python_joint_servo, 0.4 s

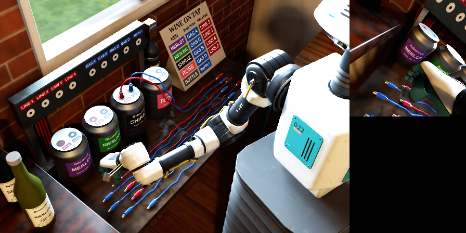R joints -4 21 93 -14 -76 79, 383 -449 83, 6 2 -100, 32 -95 0, 22, tips 15 28 124, 21 65 125, 4 66 125, -13 66 122, -27 68 109. Torso joints 452. Base. Camera 608 303 1187, -38 -58 -72, -85 53 1
arm.servo_j([-0.068, 0.373, 1.631, -0.241, -1.329, 1.371])
arm.gripper.move(0.022)
arm.move_thumb(0.015, 0.028, 0.124)
arm.move_index(0.021, 0.065, 0.125)
arm.move_middle(0.004, 0.066, 0.125)
arm.move_ring(-0.013, 0.066, 0.122)
arm.move_little(-0.027, 0.068, 0.109)
torso.move(0.452)
base.move(0.000, 0.000, 0.000)

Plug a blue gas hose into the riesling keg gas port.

arm.servo_j([0.016, 0.291, 1.377, -0.340, -1.161, 1.399])
arm.move_index(0.021, 0.066, 0.125)
